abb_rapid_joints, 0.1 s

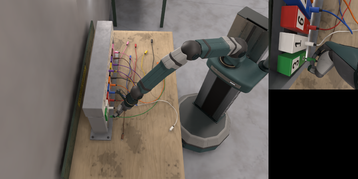R joints 19 64 69 14 147, 781 -244 108, 91 3 -40, -37 -33 -87, 2, tips 17 34 107, 18 57 109, 7 45 63. Torso joints 703. Base. Camera 1082 281 1340, -36 -40 -84, -74 67 0
MoveAbsJ [19.1,63.8,69.4,14.3,146.8], vmax, fine, tool0;
g_MoveTo 2.2;
Set_thumb [17.2,33.7,106.5];
Set_index [18.3,56.7,109.0];
Set_middle [6.6,45.1,62.7];
Set_torso [703.1];
Set_base [0.0,0.0,0.0];

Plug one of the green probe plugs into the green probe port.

MoveAbsJ [19.2,64.4,67.8,15.9,146.5], vmax, fine, tool0;
g_MoveTo 0.0;
Set_thumb [17.9,39.8,103.5];
Set_index [19.3,49.5,105.0];
Set_middle [6.6,45.2,62.8];
Set_base [0.1,0.0,0.0];
